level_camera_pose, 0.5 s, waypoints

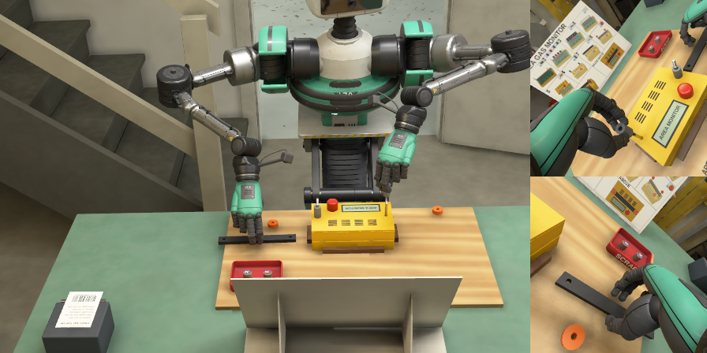R -87 1117 1531, 1 100 -1, -3 -1 -100, 30, tips 15 24 124, 24 69 125, 6 69 126, -10 40 66, -21 40 59. L 236 988 1531, -3 100 -1, 53 2 85, 8, tips 15 -34 124, 24 -57 125, 6 -57 125, -10 -44 55, -22 -42 51. Base. Camera 1151, -3 53 85, 100 6 0
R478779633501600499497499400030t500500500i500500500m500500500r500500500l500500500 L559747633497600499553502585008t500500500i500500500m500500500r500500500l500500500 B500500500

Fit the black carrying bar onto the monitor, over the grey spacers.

R478781633501600499497499400005t500506500i500489500m500492500 L559748633497600499553502585000t501485495i498508497m500507497
